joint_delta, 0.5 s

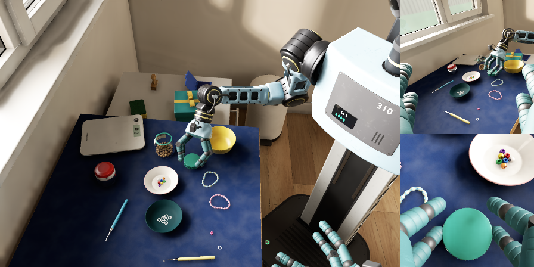R joints -29 10 35 125 -123 75 -140, 370 -357 36, 61 31 -73, 46 -89 0, 42, tips 19 -30 131, 19 28 130, -19 34 131, -19 -35 131. L joints 27 43 -17 101 128 -72 11, 463 113 304, -1 -100 -7, -97 3 -22, 112, tips 19 66 131, 19 -66 131, -19 -66 131, -19 66 131. Torso joints 658. Camera 802 208 945, -43 -52 -74, -77 63 1

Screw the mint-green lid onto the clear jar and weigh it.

R522498364595422539569504t500499501i500503501m500494500r500505500 L501500500500500500501500 T499
